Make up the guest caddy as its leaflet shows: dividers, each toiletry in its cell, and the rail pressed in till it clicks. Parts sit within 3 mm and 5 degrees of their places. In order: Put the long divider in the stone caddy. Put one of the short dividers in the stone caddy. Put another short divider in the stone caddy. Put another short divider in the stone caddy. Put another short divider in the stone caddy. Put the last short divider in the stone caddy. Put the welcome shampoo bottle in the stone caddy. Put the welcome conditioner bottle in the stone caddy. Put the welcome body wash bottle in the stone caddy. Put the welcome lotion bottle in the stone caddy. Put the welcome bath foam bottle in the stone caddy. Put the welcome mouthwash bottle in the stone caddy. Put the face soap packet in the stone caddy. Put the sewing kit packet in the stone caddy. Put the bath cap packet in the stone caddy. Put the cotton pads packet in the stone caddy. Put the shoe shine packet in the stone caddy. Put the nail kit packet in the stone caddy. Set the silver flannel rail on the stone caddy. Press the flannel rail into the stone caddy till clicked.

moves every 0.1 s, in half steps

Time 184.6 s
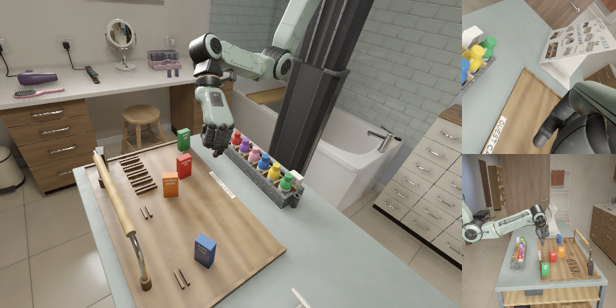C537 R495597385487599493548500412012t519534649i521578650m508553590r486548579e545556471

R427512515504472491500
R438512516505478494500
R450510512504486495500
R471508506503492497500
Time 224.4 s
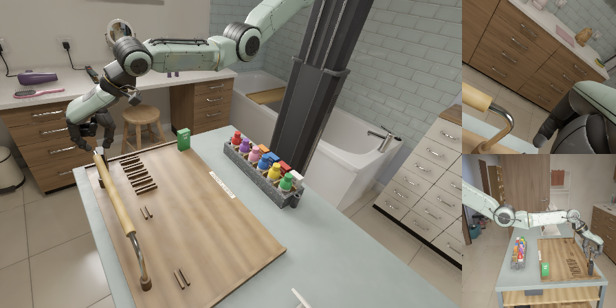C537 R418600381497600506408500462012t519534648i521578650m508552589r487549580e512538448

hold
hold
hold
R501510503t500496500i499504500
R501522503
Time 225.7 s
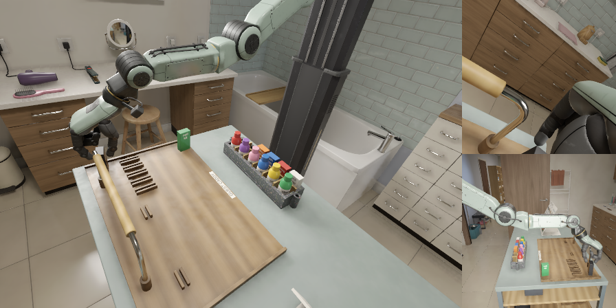C537 R418608381497600506408500462018t519530648i520582650m508552589r487549580e512537447

hold
hold
R500498500
hold
R500498500
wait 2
Rt500502500i500498500
Rt501505500i501494500
Rt500505500
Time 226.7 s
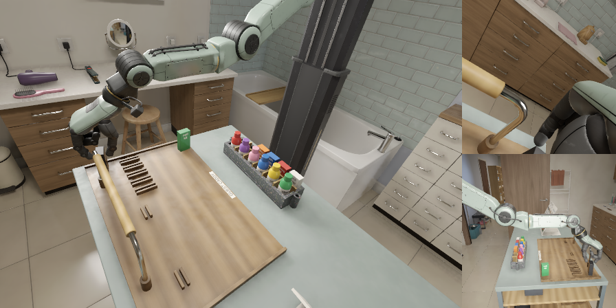C537 R418607381497600506408500462015t519532648i520580650m508552589r487549580e512537447

Rt500504500i501494500
Rt500503500i501494500
Rt500503500i500494500
Rt500501500i500498499
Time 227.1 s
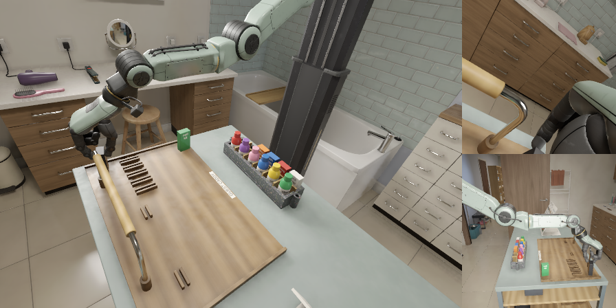C537 R418607381497600506408500462009t520535649i521574651m508552589r487549580e512537447

Rt500505499i500495498m500500499r500500498
Rt501509498i502492497m500500496r500500496
Rt501510497i502491497
Rt501511497i502490497m500500496r500500496
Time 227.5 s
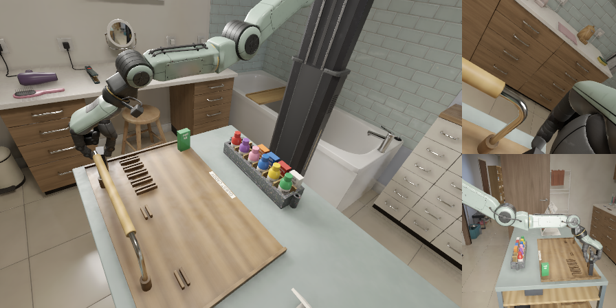C537 R418607381497600506408500462007t520536648i522573650m508553586r487549576e512537447

Rm500500496r500500497
Rt501510498m500500496r500500497
Rm500500496r500501497
hold
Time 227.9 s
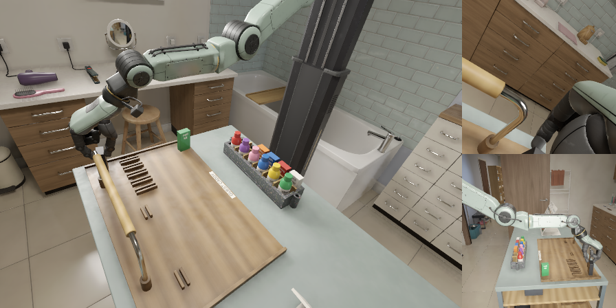C537 R418607381497600506408500462007t519537648i522573650m508553581r487549572e512537447

R500498500m500500496r500501497
R502486501
R508476502m500500497r500501497
R523474506500498500500m500501498
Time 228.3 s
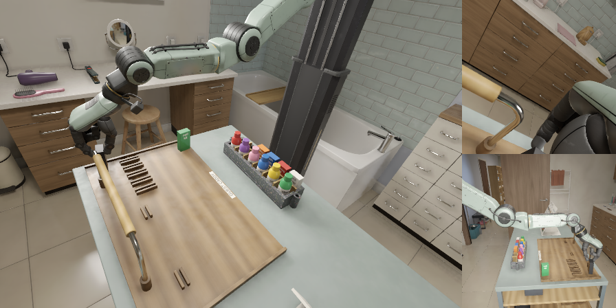C537 R418604381497600506408500462007t519537649i522573650m508553577r486550569e513539448

R541478512
R550480516501498498500
R559480520501498498500
R567482522501496498500
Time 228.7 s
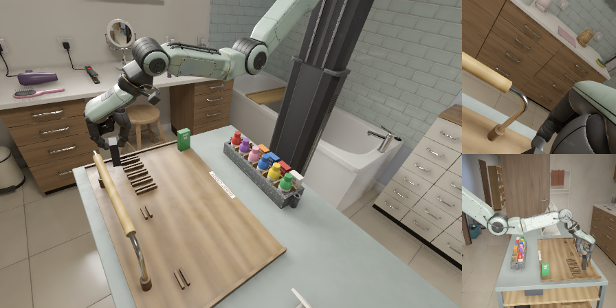C537 R429599385497600506408499460007t519537649i522573650m508554576r486551568e522551453

R574484525503496499500
R580482528503496499500
R584482532501494498500
R589482536501494498500
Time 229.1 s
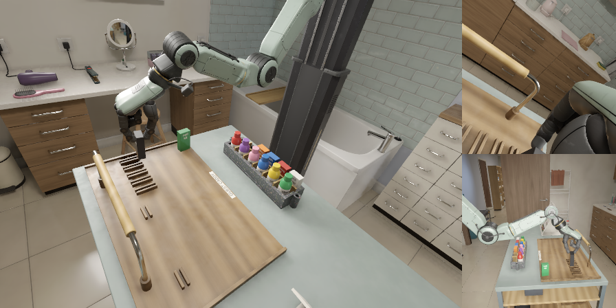C537 R447595391496600506410499456007t519537649i522573650m508554576r486551568e535563461

R590480539503494497500
R591480542503494497500
R590480543503494499500
R589478545503494499500
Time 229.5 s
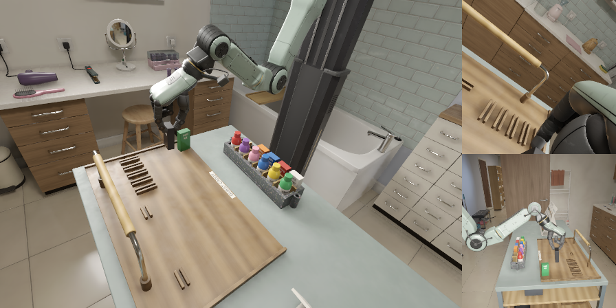C537 R467590400495600506412499452007t519537649i522573650m508554576r486551568e548571470

R588478543503494497500
R589478541503494497500
R590478539502494496500t503510497r500501499
R591478537502494496500
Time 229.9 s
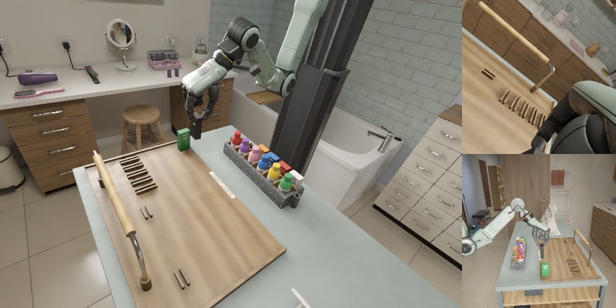C537 R487585410495600506414499448007t520537649i522573650m508554576r486551568e560576479

R593478532
R595478524503496499500
R599478514
R600482506503496497500
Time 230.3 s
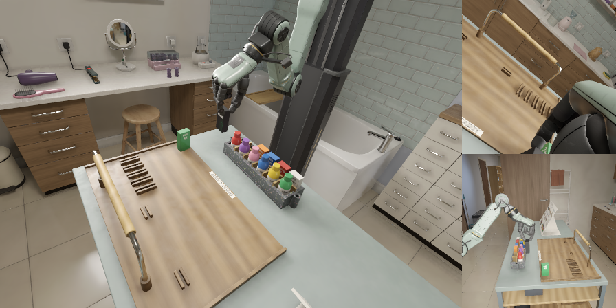C537 R508580415494600507416499446007t521537648i522573650m508554576r486552567e569579487

R597490498
R594504492501498498500
R584522490501498498500
R564540490501496498500
